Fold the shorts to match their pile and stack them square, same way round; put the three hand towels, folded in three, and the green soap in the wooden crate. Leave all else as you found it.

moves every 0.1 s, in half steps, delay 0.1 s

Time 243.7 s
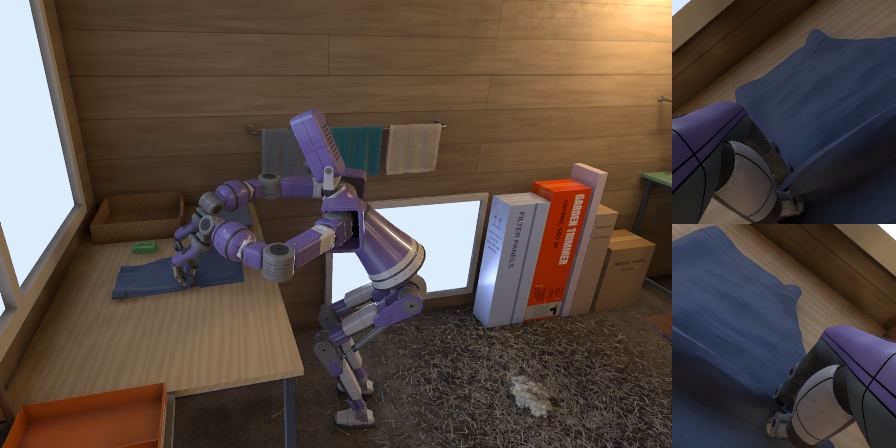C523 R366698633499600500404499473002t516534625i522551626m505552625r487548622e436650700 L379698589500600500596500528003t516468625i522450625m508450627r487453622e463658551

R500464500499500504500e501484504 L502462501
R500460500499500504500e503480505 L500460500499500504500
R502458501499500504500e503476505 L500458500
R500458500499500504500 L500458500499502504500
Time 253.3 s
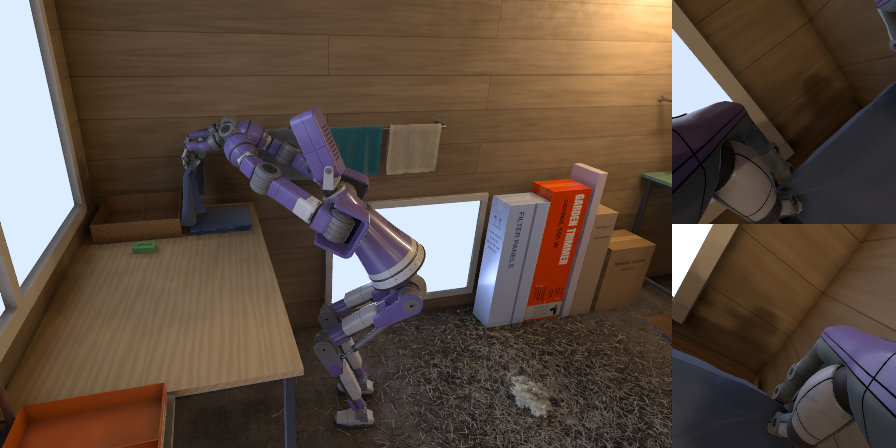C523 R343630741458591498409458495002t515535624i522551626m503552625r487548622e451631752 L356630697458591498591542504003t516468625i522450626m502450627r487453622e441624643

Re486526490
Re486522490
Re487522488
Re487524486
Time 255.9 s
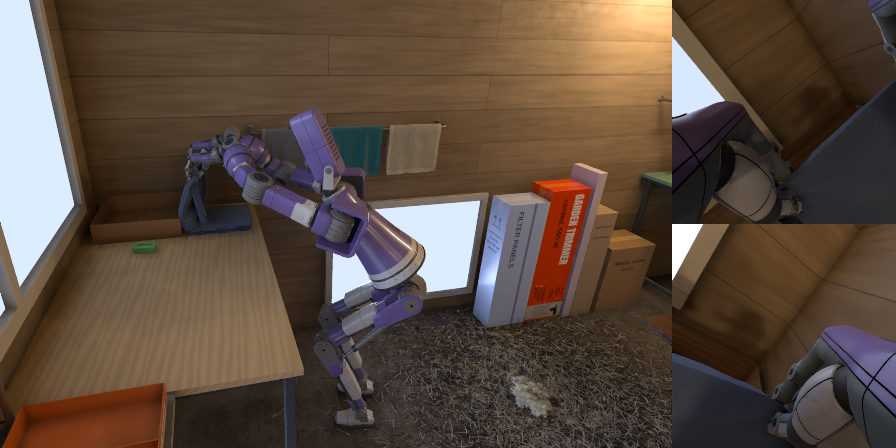C523 R345642742455589500411455500002t515535624i522551626m503552625r487548622e447654754 L358642698455589500589545500003t516468625i522450626m502450627r487453622e436630633

R521534508501504504500 L521534506499504504500e491512479
R523532508499504504500 L524530504499504504500e493508480
R527530507499502504500 L528530505501504504500e493510481
R531528508501502504500 L529528508501502504500e496508484
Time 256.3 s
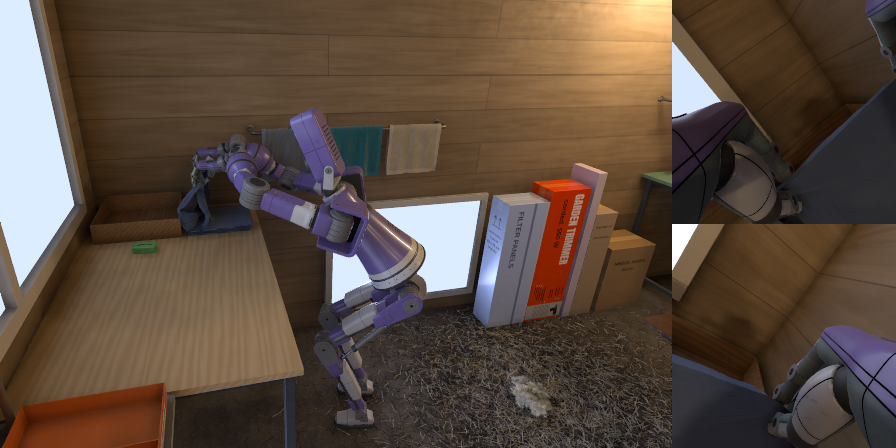C523 R350650743452588501412452502002t515535624i522551626m503552626r487548622e452662760 L363650699452588501588548498003t516468625i522450626m502450627r487453622e434633628

R534526511501502504500 L533526509501502504500
R534526511501502504500 L535522509501502504500
R534526511499504504500 L535524507499502504500
R532524511499504504500 L533524507499502504500
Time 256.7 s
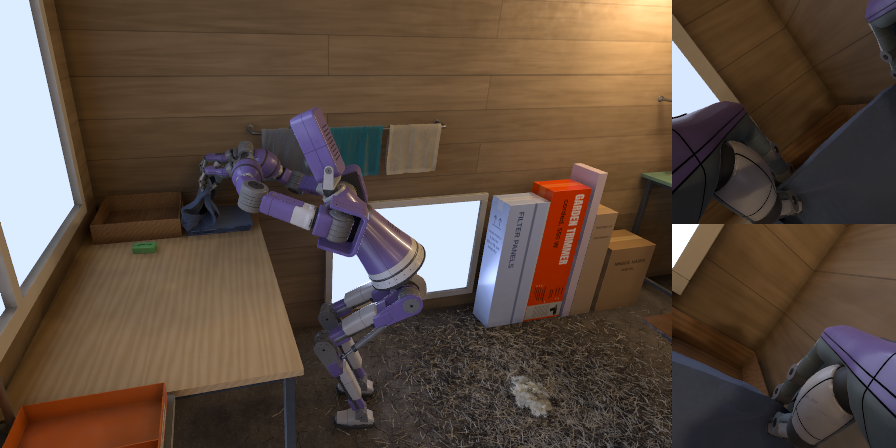C523 R357655745449586503414449503002t515535624i522551626m503552626r487548622e459669767 L370655701448586502586552497003t516468625i522450626m502450627r487453622e433635625

R530524510501502504500 L531526508499504504500
R528524510501502504500 L529524508501504504500
R527524509499502504500 L527524507501502504500
R525524509499502504500e534508521 L525522507499502502500e500504500
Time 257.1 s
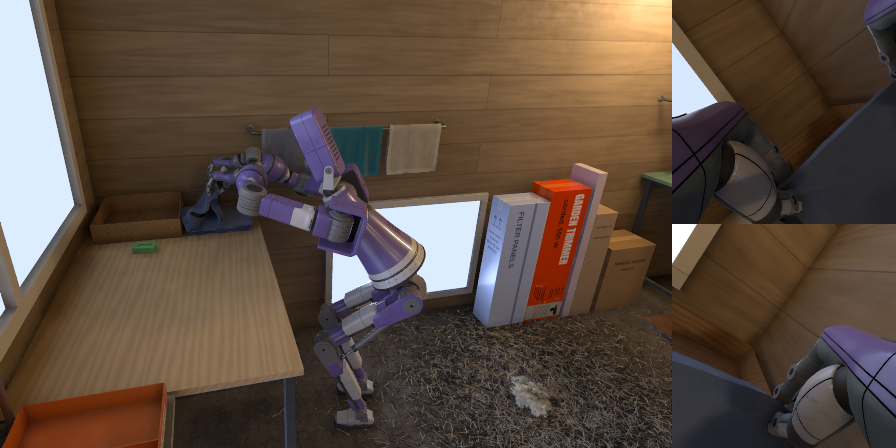C523 R364661747446584503416445505002t515535624i522551626m503552626r487548622e466674772 L376661703446584504584555495003t516468625i522449626m502450627r487453622e432637624

R523524508501504502500 L523522506499502502500e499502502
R521522508501504502500 L523520506501502504500e498506499
R519522507499502502500 L519520505e498508499
R517520507499502502500 L517518505499502502500
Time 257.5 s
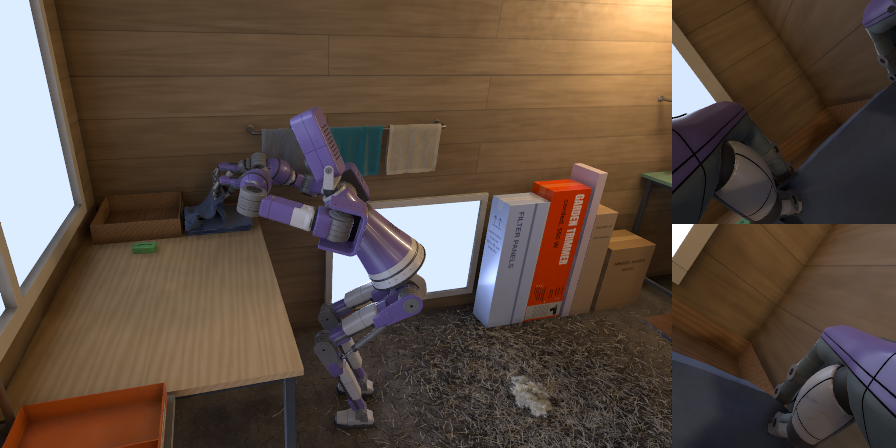C523 R369666748444583505418443506002t515535624i522551626m503552626r487548622e473676776 L381666705444582505582557494003t516468625i522449626m502450627r487453622e431639625

R513512506499502502500 L514512502499502502500
R505504503 L508506500
hold
L500500500
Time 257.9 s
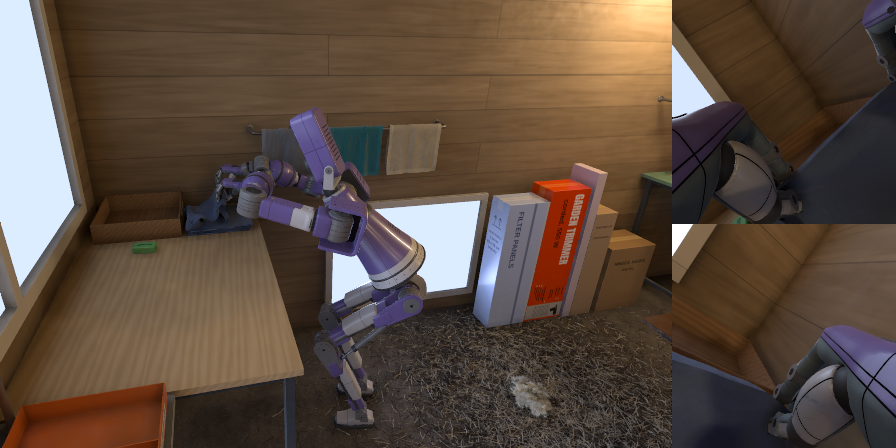C523 R371668749443582505418443507002t515535624i522551626m503553626r487548622e477677778 L384668705443582505582557493003t516468625i522449626m502450627r487453622e431640625

hold
hold
hold
hold
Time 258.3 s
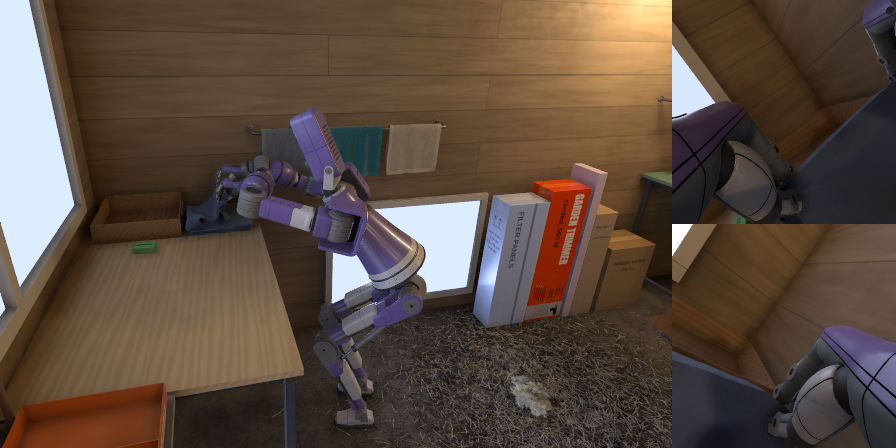C523 R371668749443582505418443507002t515535624i522551626m503553626r487548622e477677778 L384668705443582505582557493003t516468625i522449626m502450627r487453622e431640625

hold
hold
hold
Re494516492
Re485536479
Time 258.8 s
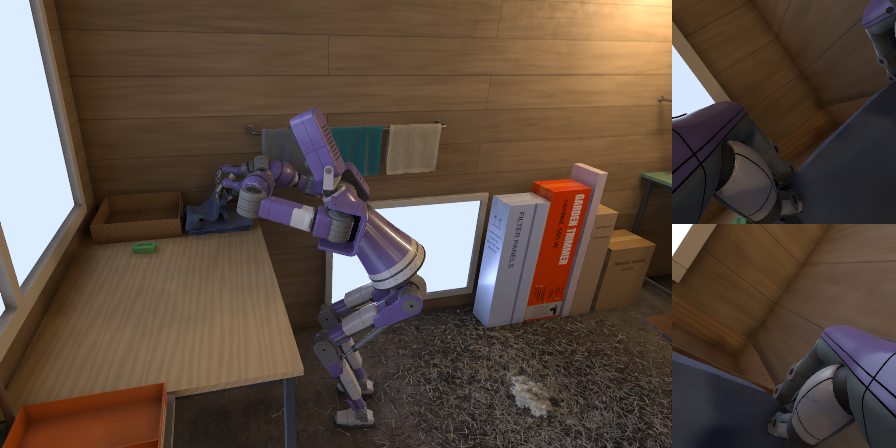C523 R371668749443582505418443507002t515535624i522551626m503553626r487548622e477677778 L384668705443582505582557493003t516468625i522449626m502450627r487453622e431640625

Re480550468
Re477552463
Re476550458
Re473548454
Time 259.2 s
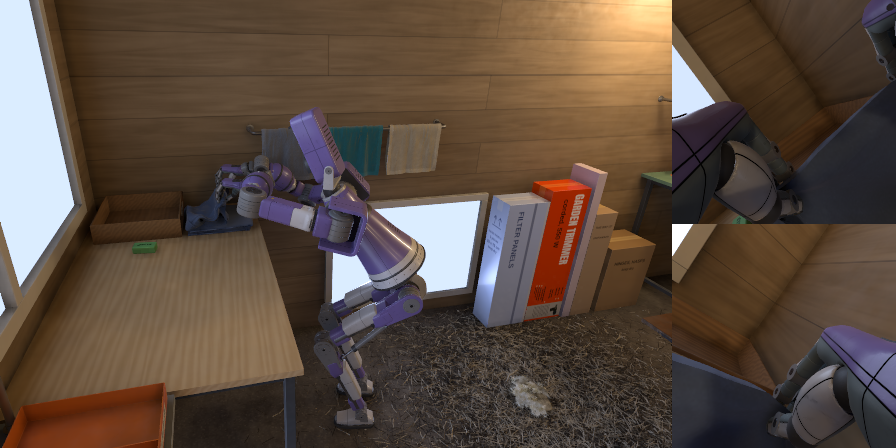C523 R371668749443582504418443507002t515535624i522551626m503553626r487548622e473686772 L384668705443582505582557493003t516468625i522449626m502450627r487453622e431640625

Re474544452
hold
hold
hold
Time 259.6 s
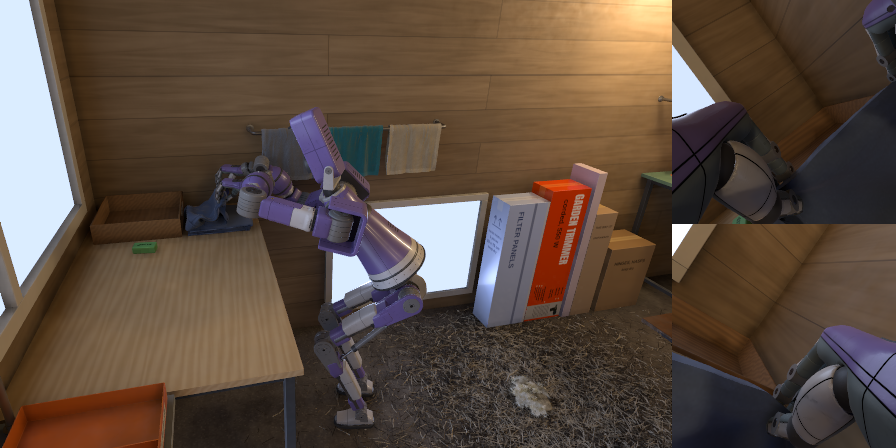C523 R371668749443582505418443507002t515535624i522551626m503553626r487548622e469695764 L383668705443582505582557493003t516468625i522449626m502450627r487453622e431640625

hold
hold
hold
R508500502 L508498502
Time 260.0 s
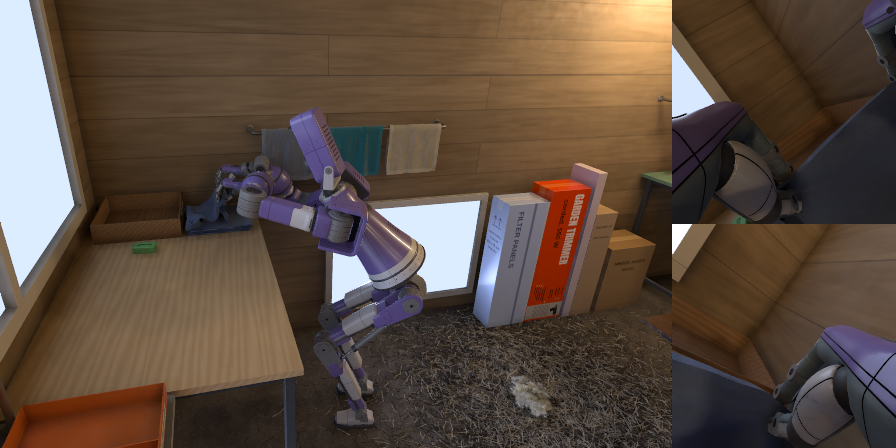C523 R371668749443582505418443507002t515535624i522551626m503553626r487548622e468695764 L384668705443582505582557493003t516468625i522449626m502450627r487453622e431640625

R517500505 L517498505500502500500
R523498506501502502500 L524500504
R525498507 L526500505
R525502507 L525500507499500502500
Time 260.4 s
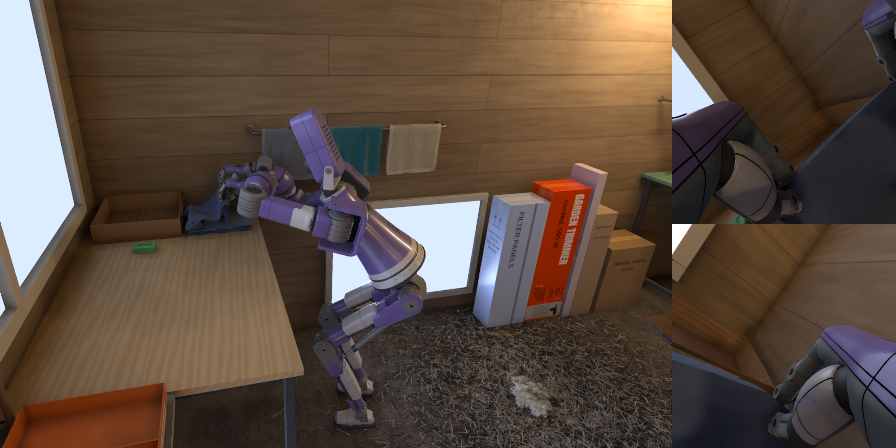C523 R375668750442582506419442508002t515535624i522551626m503553626r487548622e471696765 L387668706443582505582557493003t516468625i522449626m502450627r487453622e431640626

R527502509 L527502507
R528502510 L529504508499502502500e502496509
R531504508 L531504508e502496509
R531504508499502502500 L531502506e503496513
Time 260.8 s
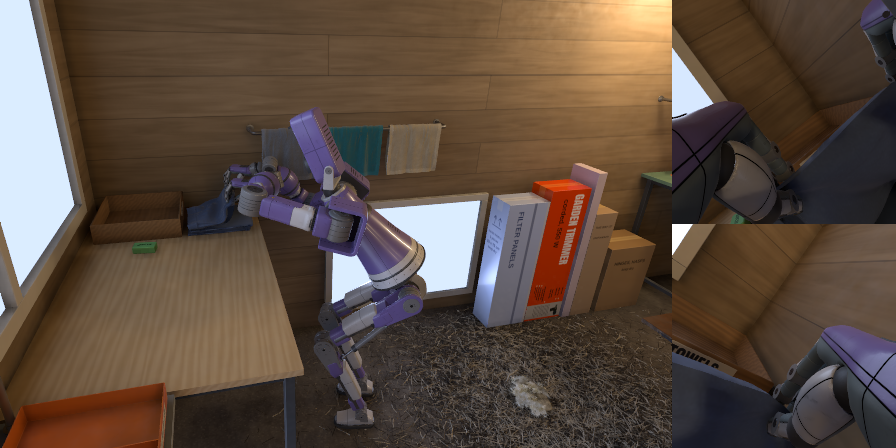C523 R381669752442581506419442508002t515535624i522551626m503553626r487548622e476697768 L393669708442581506581558492003t516467625i522449626m502450627r487453622e432640628

R529504508e525512507 L529504508e503498511
R529506508 L529506508501502502500e501500511
R527512507501500502500 L527512507
R525518507 L526518505499500502500
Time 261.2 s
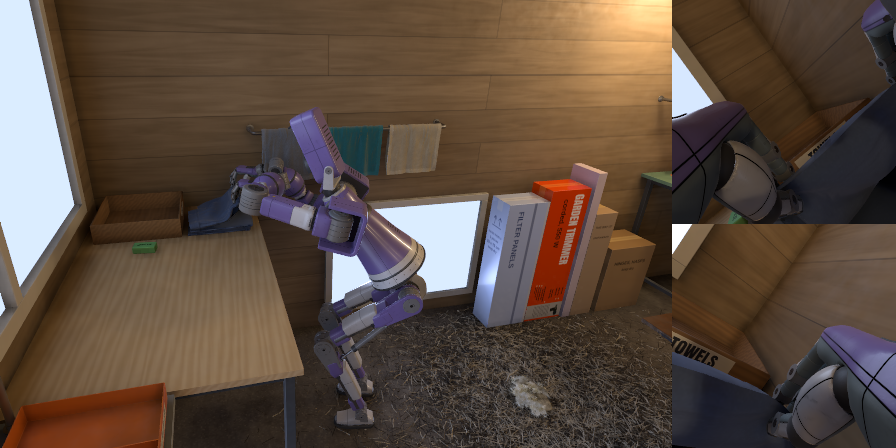C523 R387670754441581506420441508002t515535624i522551626m503553626r487547622e482699770 L400670710441580507580559492003t516468625i522449626m502450627r487453622e432640630

R525526507501500502500 L525526507499500502500
R521530506501500504500 L523532506499500504500
R519532505 L521532506501500504500e498530514
R515530504499500504500 L516530502e496538507
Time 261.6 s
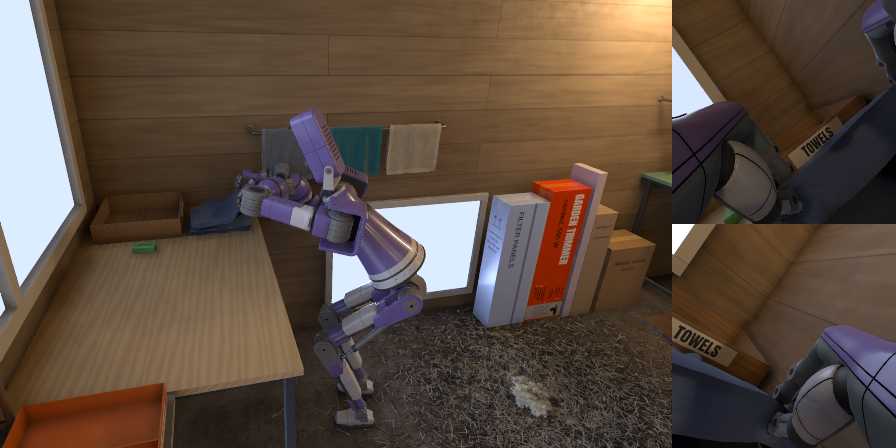C523 R392676755439579507421439508002t515535624i522551626m503553626r487547622e490704770 L404676711439579506579561492003t516467625i522449626m502450627r487453622e432643634

R512530503 L514530502499500502500e497546510
R508530502501500502500 L512530503499500504500e498542508
R508526502501500502500 L510526503e498536501
R508524500501500504500 L508526500501502502500e499532502
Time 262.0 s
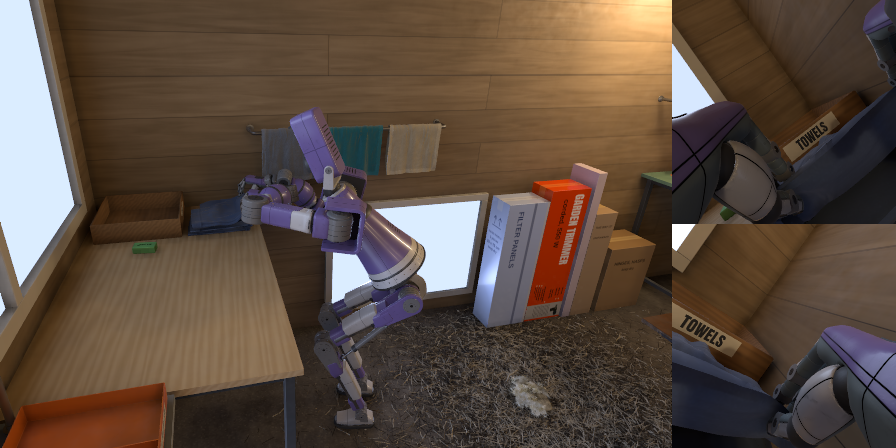C523 R395682756438578507422437508002t515535624i522551626m503553626r487547622e497708768 L407682712437578506577563492003t516467625i522449626m502450627r487453622e432651636

R506522500 L506524500e500528500
R502520501 L504520499499500502500e500528500
R500518500499500502500 L502516501e501526502
L500512500
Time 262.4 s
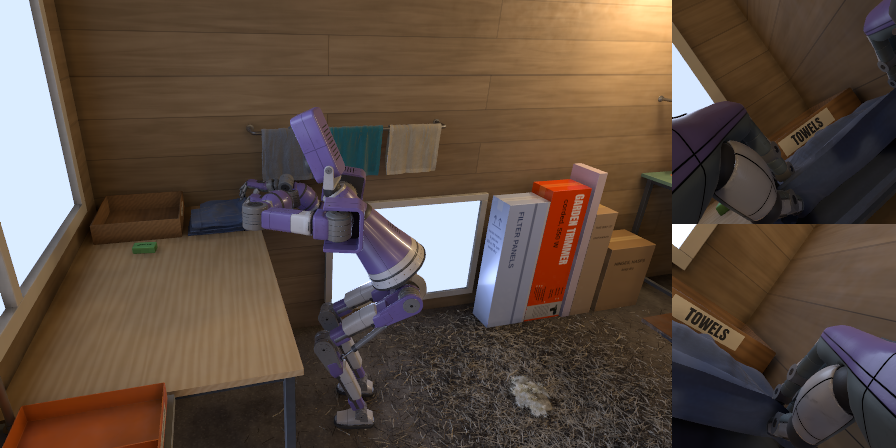C523 R396687756437577507423436508002t515535624i522551626m503553626r487547622e502712766 L408687712436577507576564492003t516467625i522449626m502450627r487453622e432658636

hold
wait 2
Rt504531487i497482492m501491495r500502500 Lt503467485i497519491m503510494r500498500
R499500498t502513495i498500499m501504499r499511501 Lt501485494i499500499m502495498r499489501e499512496
Rt500491499i499518500m501518500r499520501 L499500498t499507499i499483500m501481499r499478502
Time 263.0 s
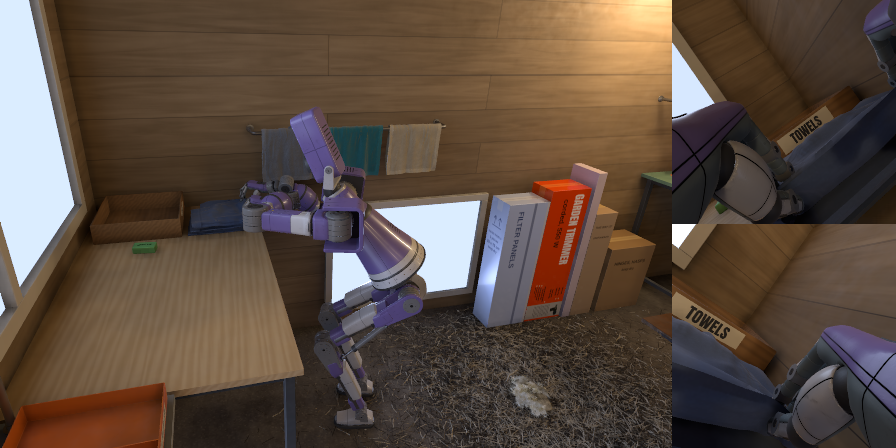C523 R396688756436577507424436508002t515535624i522551626m503553626r487548622e503713765 L408688712436577507576564492003t516467625i522449626m503450627r487453622e432660636

R497500497t501482500i500523500m501523500r500521500 Lt498517500i499478499m499473501r500471501
Rt500478501i500520499m501519499r501514499 Lt498521501i499480499m499479499r501482499
Rt500487501i500512499m500508499r501508499 Lt499513500m500490499r501491498
Rt500496500i500504499r500507499 Lt500503500i500496500
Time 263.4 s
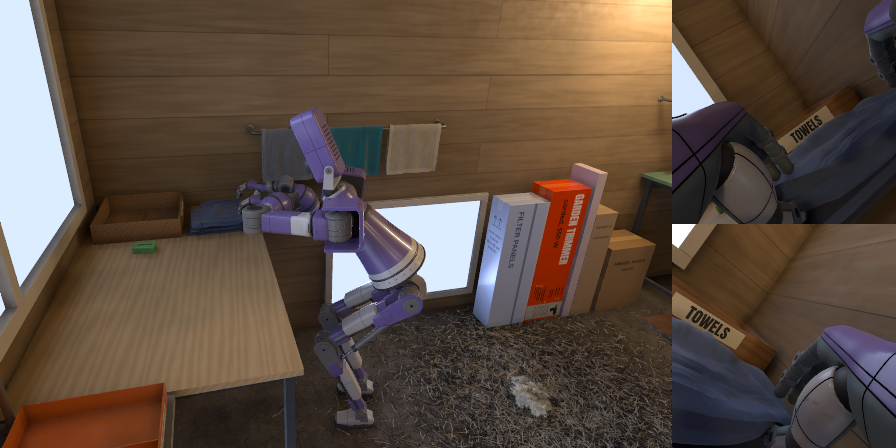C523 R396688756436577507424436508038t515521624i521572626m504575626r487570623e502713765 L408688712436577507576564492039t515480625i521428626m504425627r487425623e432661636

Rt500501500i500501500 Lm500501500
hold
hold
hold
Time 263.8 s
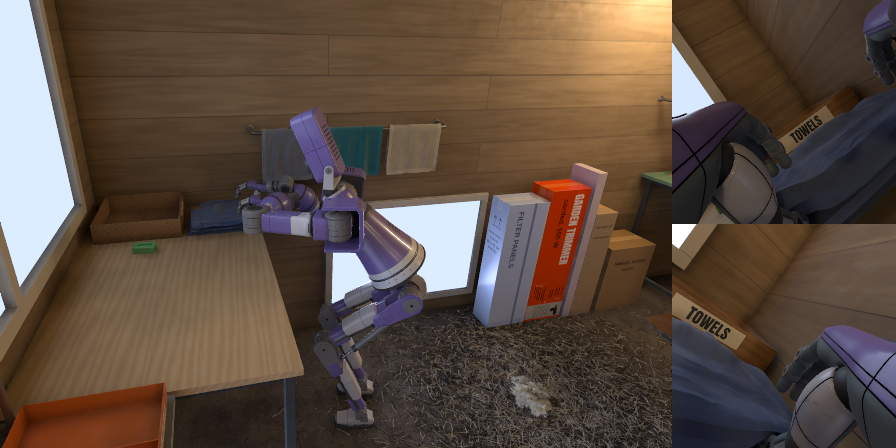C523 R396688756436577507424436508044t515517624i521576625m504577625r487577622e502713765 L408688712436577507576564492044t515483624i521423626m504424625r487423622e432661636

L498502499e501514498
R498502499 Le501520498
hold
L499500498e501516496
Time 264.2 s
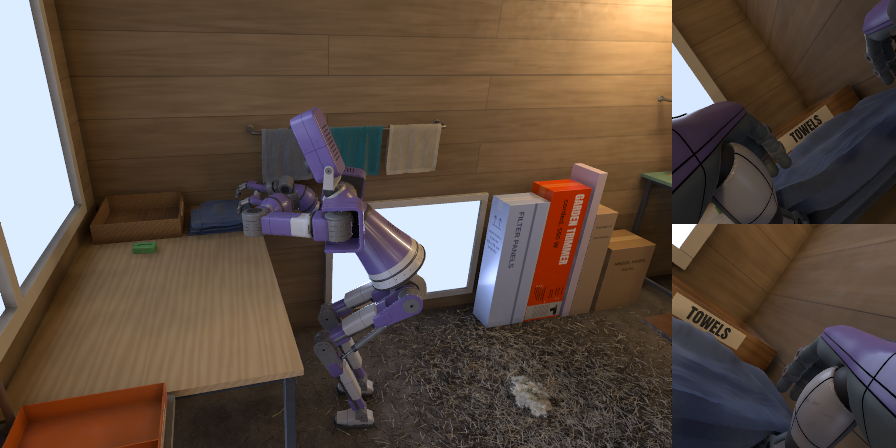C523 R395688756436577507424436508044t515517624i521576625m504577625r487577622e502713765 L408688712436577507576564492044t515483625i521423626m504424625r487423622e432664636

R501500498 Le503522497
R499502498
L498500499
R498500499 L498502499
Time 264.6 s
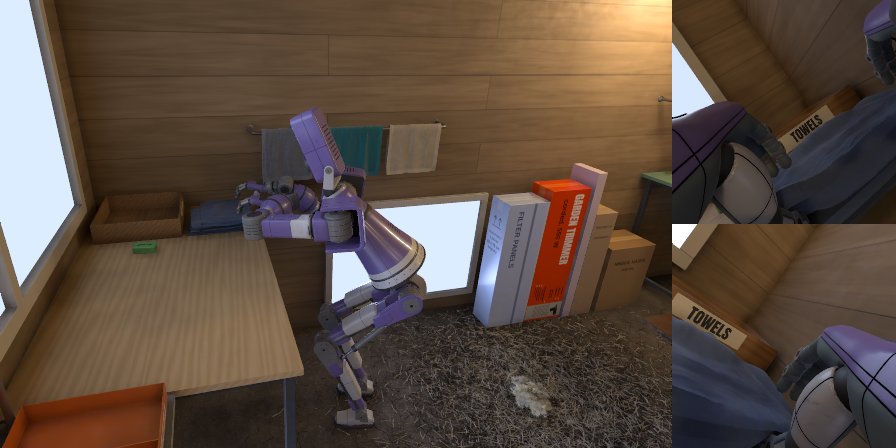C523 R395688756436577507424436508044t515517624i521576625m504577625r487577622e502713765 L408688712436577507576564492044t515483625i521423626m504424625r487423622e432667635

L498502499
R498500499
L498500499
hold
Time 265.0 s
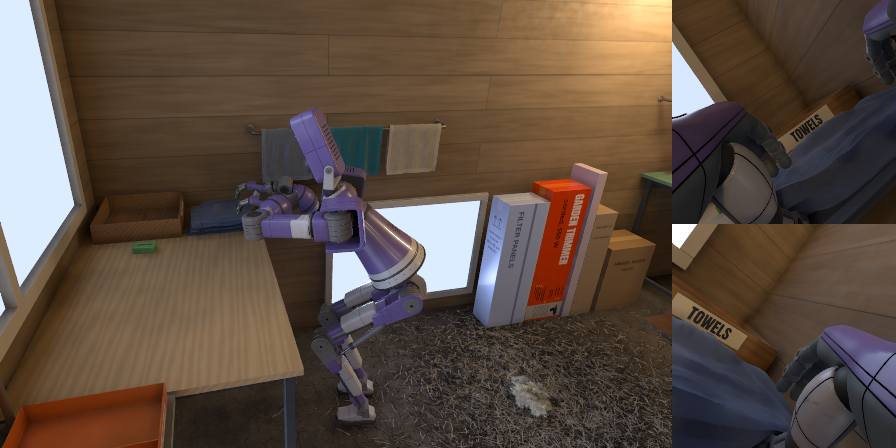C523 R395688755436577507424436508044t515517624i521576625m504577625r487577622e502713765 L407688712436577507576564492044t515483625i521423626m504424625r487423622e432667635

hold
hold
B496501500
B484502500
R502498499 B469504500
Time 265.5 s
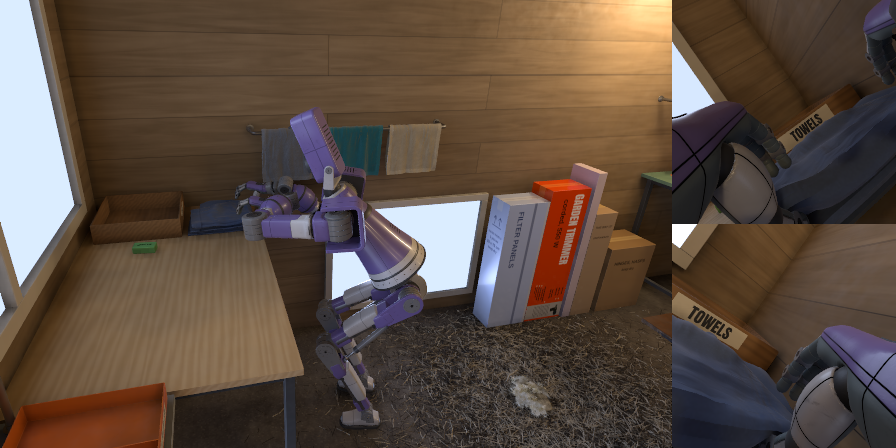C523 R395689755436577507424436508044t515517624i521576625m504577625r487577622e502713764 L408689711437577507577564492044t515483625i521423626m504424625r487423622e433667634

R507496498 B456505500
B448507500
B448507501
L501500498 B455506501
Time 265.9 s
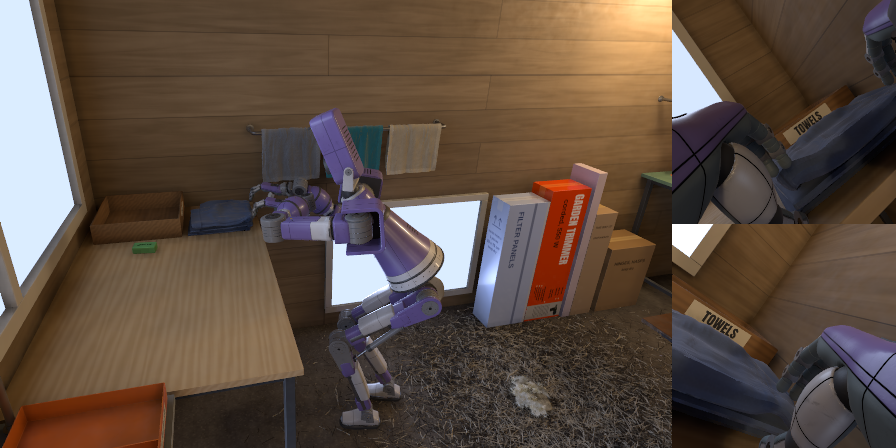C523 R415688751436577507424436508044t515517624i521576625m504577625r487577622e519713761 L428688708436577507576564492044t515483625i521423626m504424625r487423622e450667631

B467504500
B483502500
hold
hold
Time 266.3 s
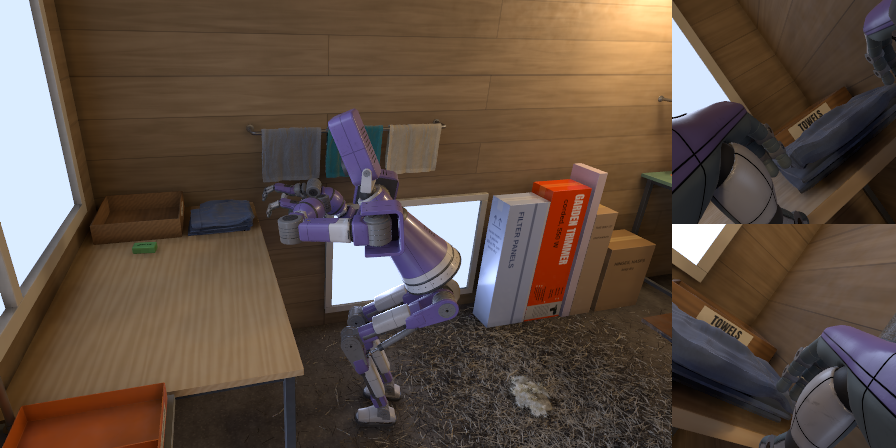C523 R428688749436576507424435508044t515517624i521576625m504577625r487577622e534713758 L440688705436577507576564492044t515483625i521423626m504424625r487423622e465667628

hold
hold
hold
hold
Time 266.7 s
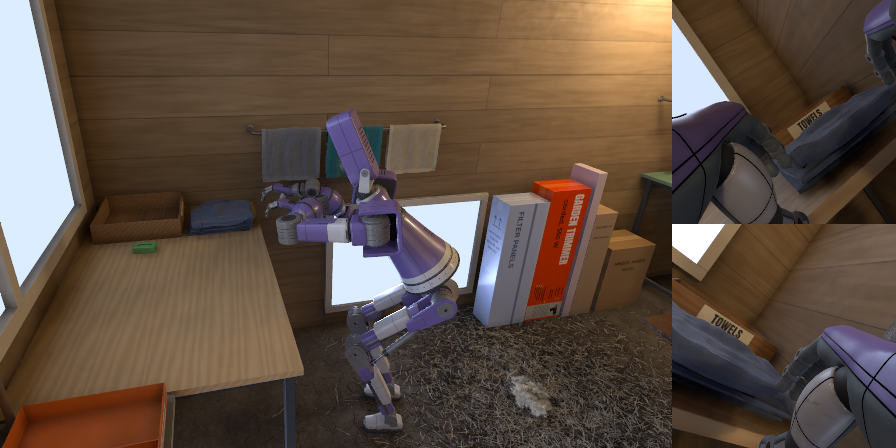C523 R427688749436577507424436508044t515517624i521576625m504577625r487577622e534713758 L439688705436577507576564492044t515483625i521423626m504424625r487423622e464667628

R498500499 L499500498
R495492495498500501500 L490492489502500501500
R492484490494500500500 L479484478506500500500
R487478486492500500500 L473478470509498498500
R485476486492500500500 L472476466509498498500
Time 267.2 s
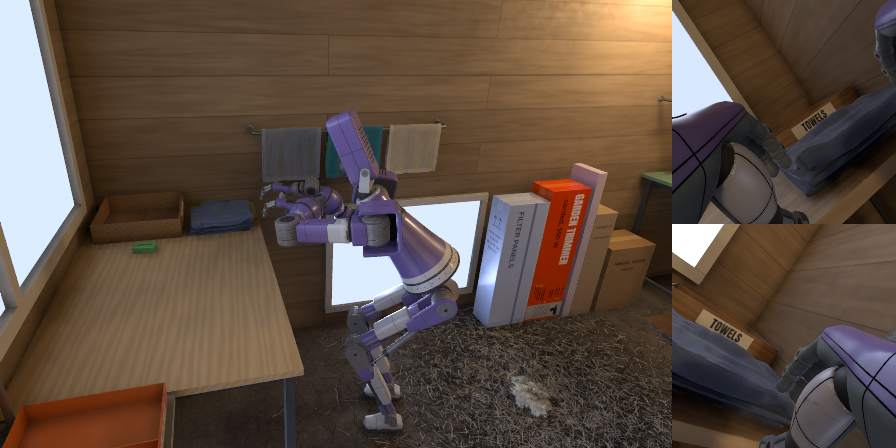C523 R425686747436577504424436510044t515517624i521576625m504577625r487577622e532713758 L436686702437577509577564494044t515483625i521423626m504424625r487423622e464666625

R485474486492500500500 L470474463508500500500
R486474484491502502500 L469474461508500500500e493486448
R482472483489502501500 L468472458511498499500e495486449
R480470480489500501500 L466470456511498499500e498492446
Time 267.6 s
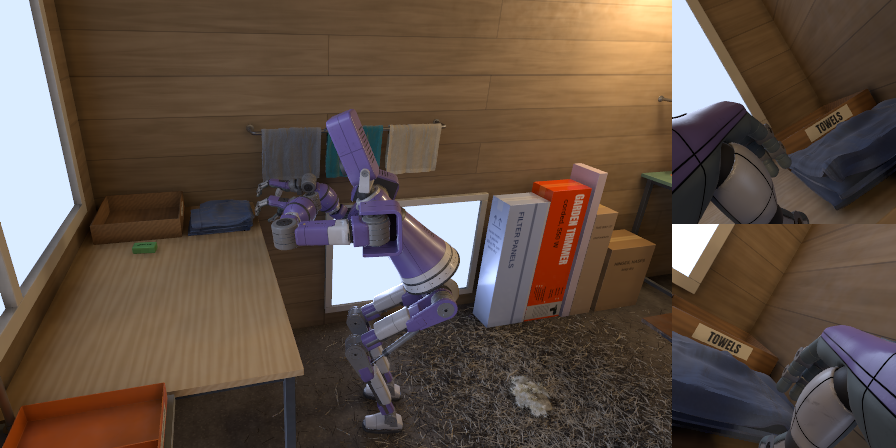C523 R422680744435576500425436515044t515517624i521576625m504577625r487577622e524711757 L430680694437576514577564499044t515483625i521423626m504424625r487423622e462665615

R481470478489500501500 L465470453513498499500e501494442
R481468478487500501500 L465468451513498499500e502494438
R477464477483500502500 L465466445516498500500e505496433
R476464475479502503500 L466466441521498499500e510500432
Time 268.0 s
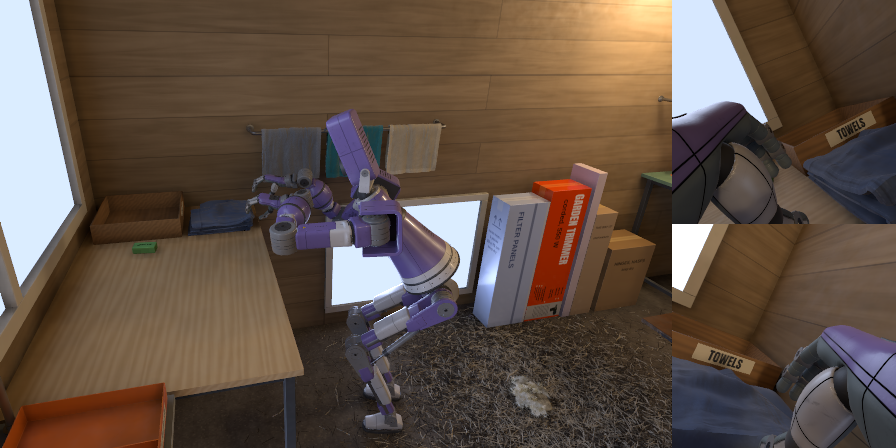C523 R418673739435576492425438521044t515517624i521576625m504577625r487577622e515709755 L422673683437575520578563506044t515483625i521423626m504424625r487423622e462663602

R472462474475502502500 L463462436525496498500e515502429
R468462471475502502500 L462462434528496497500e518504430
R466460470474502504500 L460462431525498498500e522504431
R467460468472502503500 L461460428527498499500e526504432
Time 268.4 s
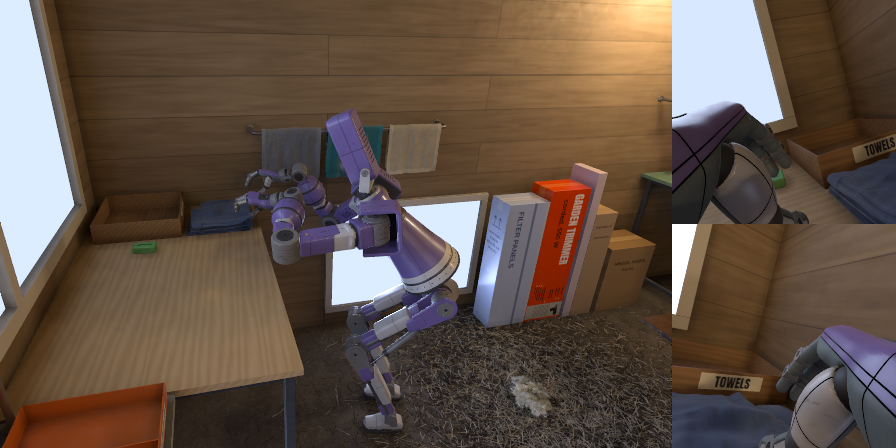C523 R411665732434572479426442534044t515517624i521576625m504577625r487577622e504706749 L414665670438571533578559520044t515483625i521423626m504424625r487423622e465663587

R469460469472502503500 L465460431528496497500e525502436
R471460469472502503500 L469460432528496497500e528502443
R474462472472502503500 L472462435527496499500e528502448
R480462474472502503500 L475462438529496499500e530502450
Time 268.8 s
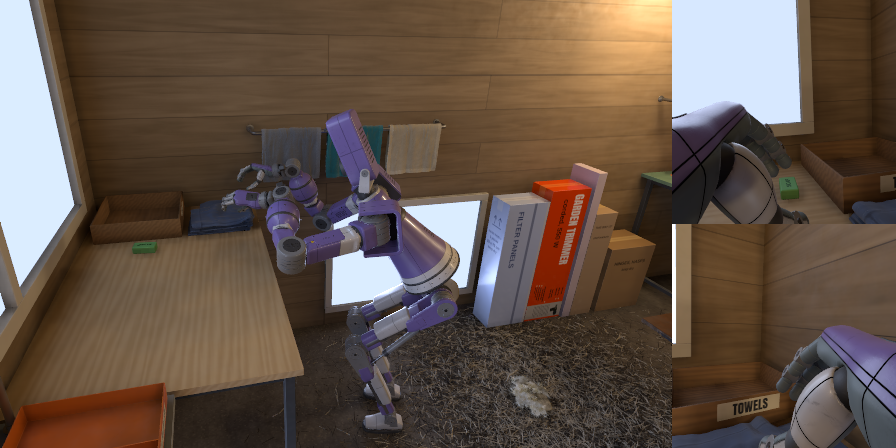C523 R404655725432565465428449546044t515517624i521576625m504577625r487577622e493703741 L406655655438564546578552533044t515483625i521423626m504424625r487423622e471664573

R490466477473502501500 L482466443528496497500
R497466481472502503500 L487466449527496499500
R500468484472502503500 L491468454529496499500
R504470485472502503500 L493470457530496498500
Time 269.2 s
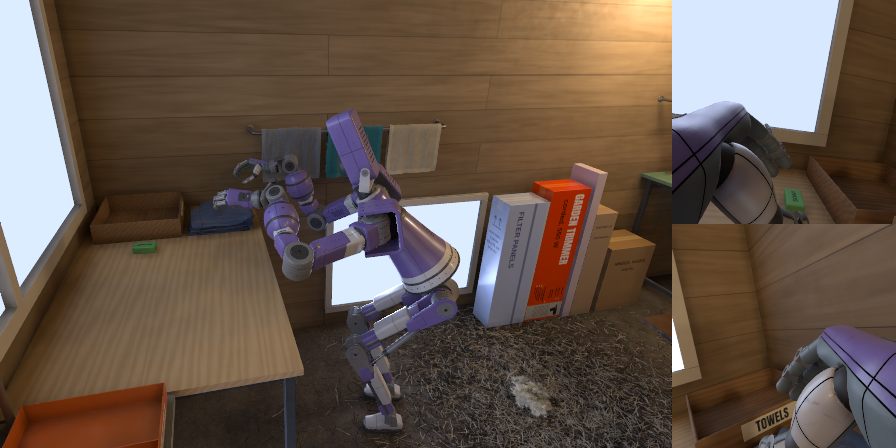C523 R402648720431555453429459557044t515517624i521576625m504577625r487577622e487699734 L403648643437554557578543546044t515483625i521423626m504424625r487423622e477664564

R506470485472502503500 L496470462528496497500
R506472485472502503500 L495472464527498499500
R506474487473502501500 L497474464527498499500e518498478
R504474486475502502500e488492491 L497476466525496498500
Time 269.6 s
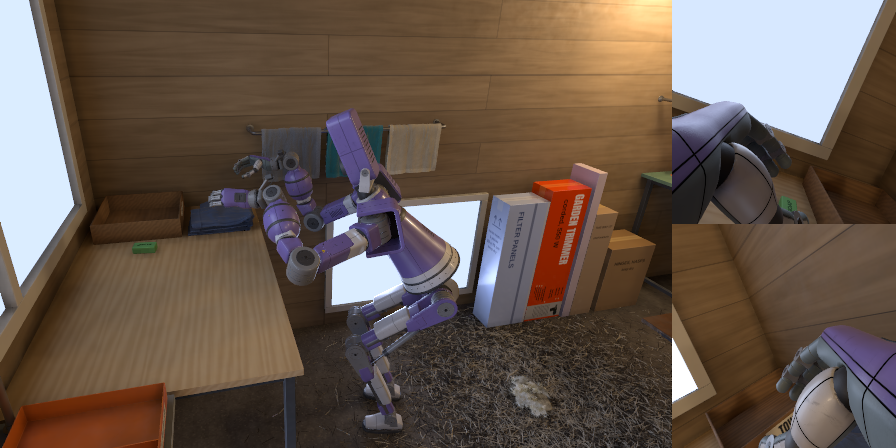C523 R403641716429543444430471566044t515517624i521576625m504577625r487577622e483698728 L402641635437541566578530555044t515483625i521423626m504424625r487423622e481666559

R506476487475502502500e495492505 L498476470525496498500
R505478489475500502500e496494499 L499476473525496498500
R505478489477500502500e496494499 L498480475523498498500
R505480489479502503500e499494504 L498482477521498497500
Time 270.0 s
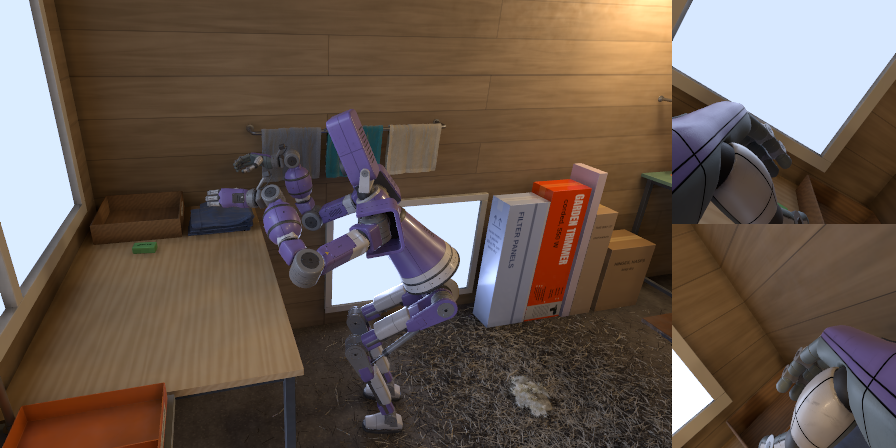C523 R404634713428529437431485571044t515517624i521576625m504577625r487577622e481696727 L401634628436528571576516563044t515483625i521423626m504424625r487423622e485666555

R505482491479502503500e497496497 L499482479521498497500
R504484493479502503500e495498488 L501482482521496499500
R504486493481500501500e495498488 L500486484521496499500
R504486493481500501500e497496495 L502486486519498499500
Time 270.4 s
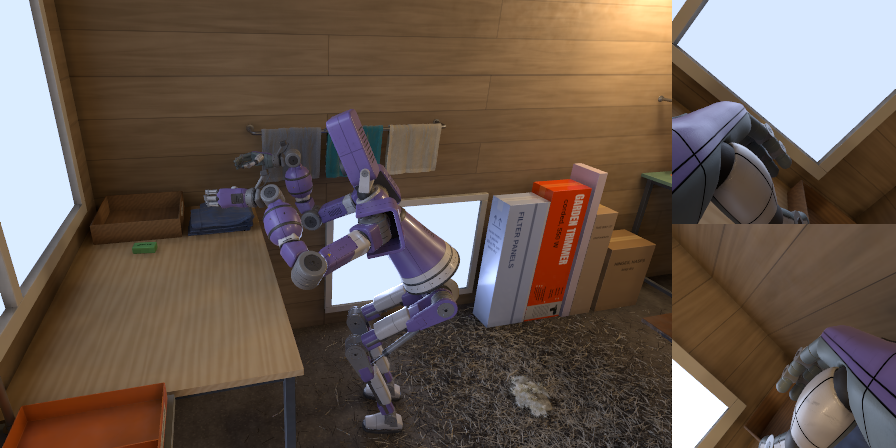C523 R405631711427519434432494574044t515517624i521576625m504577625r487577622e481696726 L401631624434518573575506566044t515483625i521423626m504424625r487423622e486666554

R504488493483502502500e498498499 L501486488517498498500
R503488495485502502500e499498502 L501488488515498498500
R503490495487500501500e499498504 L503492490513498499500
R503492495487500501500e501498504 L502492492513498499500
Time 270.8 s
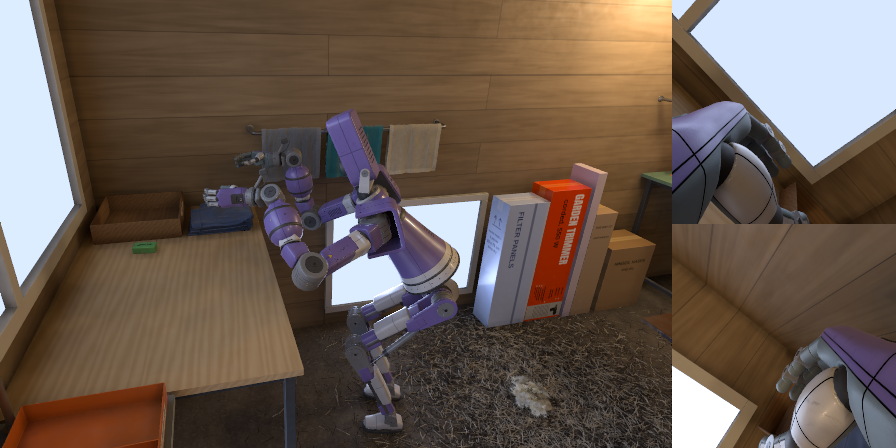C523 R406627709426509433433503574044t515517624i521576625m504577625r487577622e480695725 L402627621433509574574497567044t515483625i521423626m504424625r487423622e487667553

hold
R500498500 L500498500
hold
hold
B500501498
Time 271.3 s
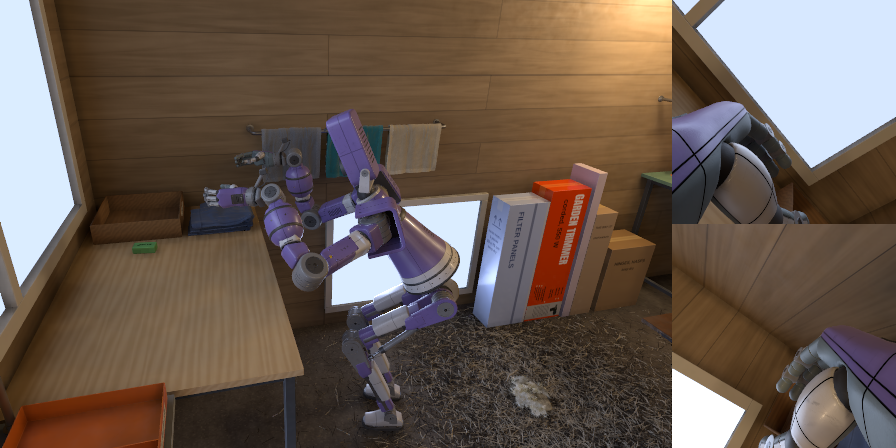C523 R406626709426506433433506574044t515517624i521576625m504577625r487577622e480695726 L402627620433506574574494567044t515483625i521423626m504424625r487423622e487667553

B500503493
B500507485
B499511476
B498514468
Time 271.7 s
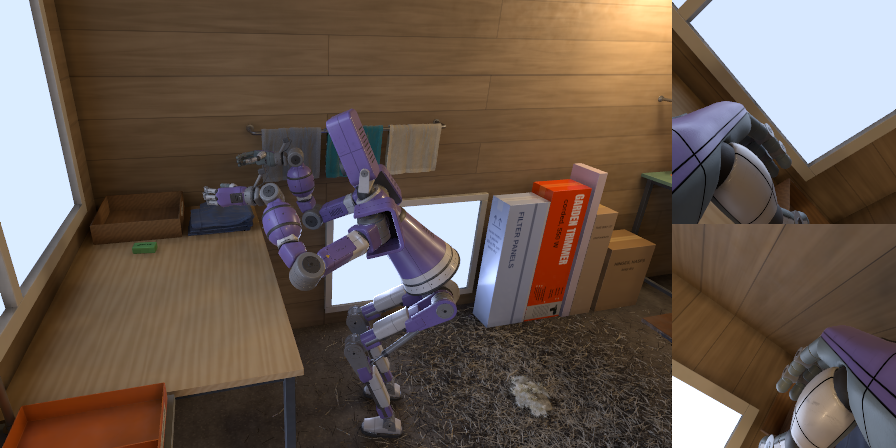C523 R409627713423506436436506577044t515517624i521576625m504577625r487577622e483695727 L400627625436506577577494564044t515483625i521423626m504424625r487423622e482667554

B498517461
B498520454
B498524447
B498526442
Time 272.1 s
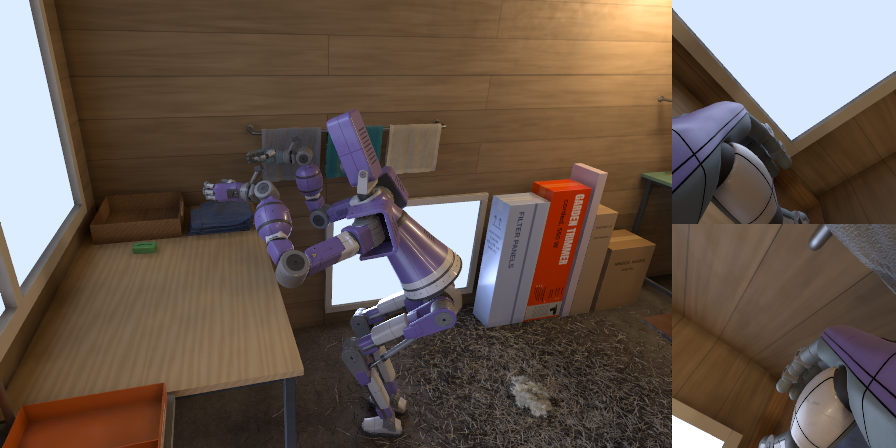C523 R417626724417506445446506584044t515517624i521576625m504577625r487577622e491695729 L398626637446506584583494555044t515483625i521423626m504424625r487423622e473667556

B498528435
B498530432
B497533427
B497534424
